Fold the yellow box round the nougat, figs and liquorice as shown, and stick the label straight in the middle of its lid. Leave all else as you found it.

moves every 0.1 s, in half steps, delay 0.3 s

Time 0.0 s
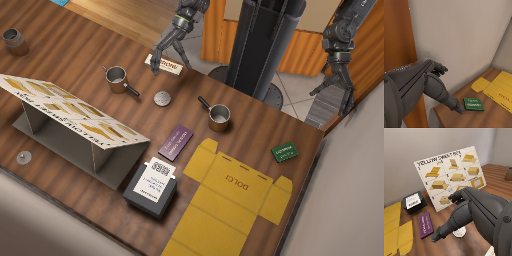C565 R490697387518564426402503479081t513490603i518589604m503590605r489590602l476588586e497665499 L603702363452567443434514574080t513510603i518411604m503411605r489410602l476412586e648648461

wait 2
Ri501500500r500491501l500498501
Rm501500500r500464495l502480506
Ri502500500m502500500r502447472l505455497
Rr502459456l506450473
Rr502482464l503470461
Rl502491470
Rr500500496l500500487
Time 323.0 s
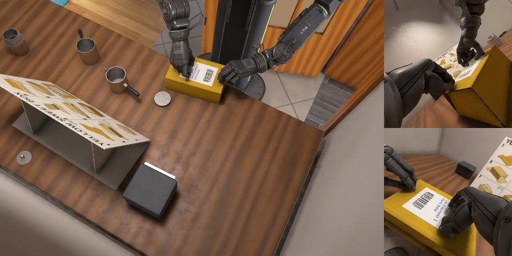C565 R506726405536593489476498403016t513519589i514559591m505537562r492534556l482533550e462689500 L530724396434570473565571526000t513461603i520457605m505458605r492466553l483467548e622680459

R547506486 Lt500501500i499502500r500500498
R547506486 Lt501499499i499504499r499499499l500499499
R547506486 Lt501494497i499507498m499506497
R546506487 Lt502491495i498508496m499507496r500499499l500499499
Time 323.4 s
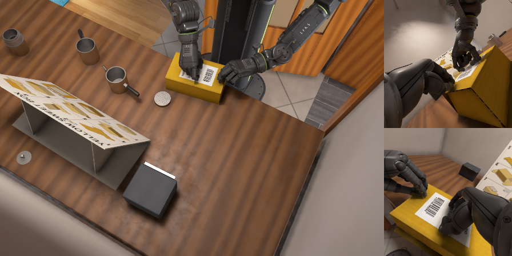C565 R514727403536593489476498403016t514520589i514560591m505537562r492534556l482533550e468692497 L530724396434570473565571526000t513461603i520455606m505457606r492466551l482467546e622681459

R533506492t501498503i500500501 Li498507497r500499498l500499498
R519506496 Lt501499499i499502499m500502499
Rt500497503 Lt500502501i500501500m500501500
Li500501500l500500501
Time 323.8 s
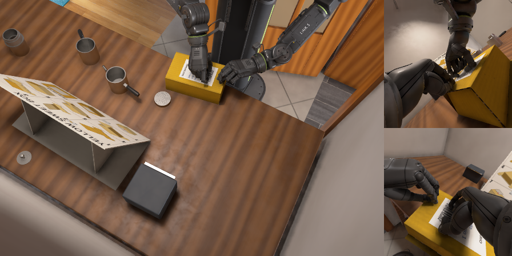C565 R521727400536593489476498403016t514520590i514560591m505537562r492534556l482533550e474694494 L530724396434571473565571526000t513461602i520457605m504459605r492465549l482466544e622681459

Lr500500501l500501502
Rt500497502i500501501 Lt501496498i499504498m500504498r500501502
L507490503500502500500t501491496i498507497m499506497r500500501l501500500
L513470511499504503500r500499499l501499499
R497508502501502502500i499501500 L523454523500508507500t500499499i499501499m500502499r500499498l500499498
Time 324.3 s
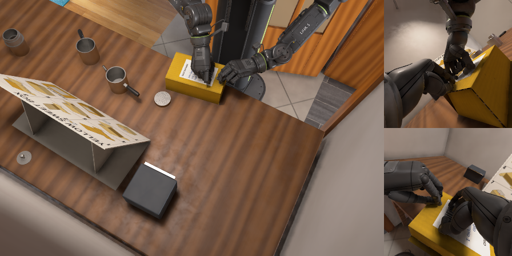C565 R522726400536593489476498403016t514520590i514559592m505537562r492534556l482533550e475694493 L530724396434571473565571526000t513462602i521457605m504458605r492465549l482466545e622681459

R487508505501506502500t500496502 L529448541497514511500t500503501i499500500m502500500
R473508509500508500500 L534450561498520515500r500501500l500501500
R462506514500512500500e481494523 L537454578495524519500r500501502l501501502e519458551
R449506516500514500500t496497501 L538458591494528522500e516456554
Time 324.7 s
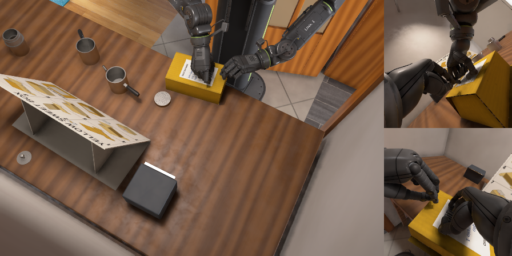C565 R521726400536593489475498403016t515520591i514559591m505537562r492534556l482533550e475694494 L533717399431568476564573523000t513462602i520457605m504460605r492464548l482465544e627676461

R443506518498514501500 L537458597493530523500e516454546
R440506517500514500500t495498501 L529466580495526519500r500500501
R439506515501514502500t495499501 L517480548498516513500
R441508514501514502500t494499501 L507492519
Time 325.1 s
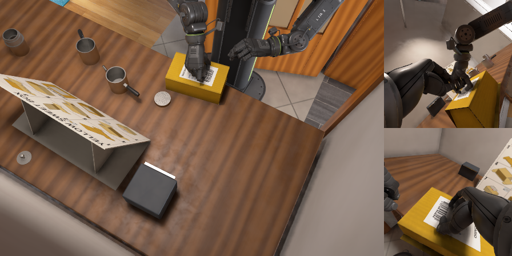C565 R514726402535593486468498405018t517518591i514560591m505537562r492534556l482533550e472693498 L540709414421559485558581511000t513463602i520457605m505459605r492465550l482466545e630668470

R443508513501512502500
R447508513
R453508512500506500500t494499500 L498500501
R462498511
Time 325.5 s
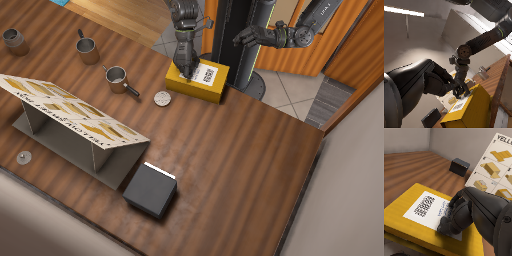C565 R505726405534593484461498408018t515518591i514560592m505537562r492534556l482533550e468692502 L542707420417555490554584507000t513463602i520457605m505459605r492465551l482466546e632665472

R471482510t494500501 Lm499500500
R479466508t496500501
R485454507t501501500
R491458505t504501499i500499500
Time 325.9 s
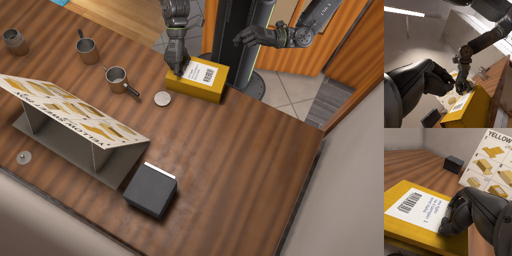C565 R498726407534593483458499409018t510518591i514560592m505537562r492534556l482533550e464690505 L542707421417555490554584507000t513463602i520457605m505459605r492465551l482466546e632665472

R495474503 Li499502499
Lm501500500
hold
R500500500500502500500
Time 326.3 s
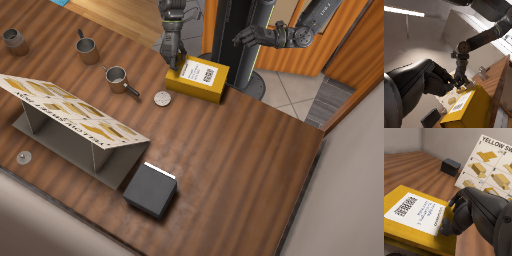C565 R496719407534593483458498409017t513519591i514560592m505537562r492534556l482533550e462689506 L542707421417555490554584507000t513463602i520457605m504459605r492465551l482466546e632665472

hold
hold
hold
hold
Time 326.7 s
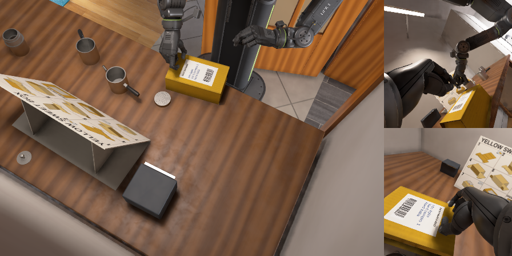C565 R496719407533593483458498409017t513519590i514559592m505537562r492534556l482533550e462689506 L542707420417555490554584507000t513463602i520457605m505459605r492465551l482466546e632665472

Rt501498503i500504504m500500503
Rt501491510i501513511m499503518
Rt502479513i502522512m499521535
Rt501476509i503521507m500541536
Rt499482503i505514501m501547522
Rt498491500i504505500m501532507
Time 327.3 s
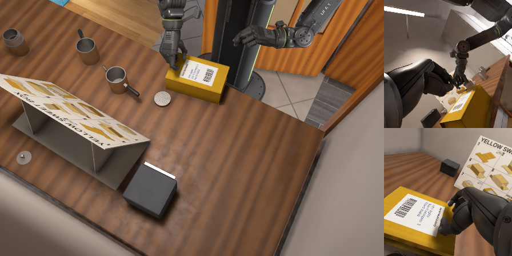C565 R496719407533593482457498410028t514513598i514570601m504537575r492534556l482533550e462689506 L542707420417555490554584507000t513463602i520457605m505459605r492465551l482466546e632665472

Rt498496499i503503500m501516500
hold
hold
R507500500505490509500
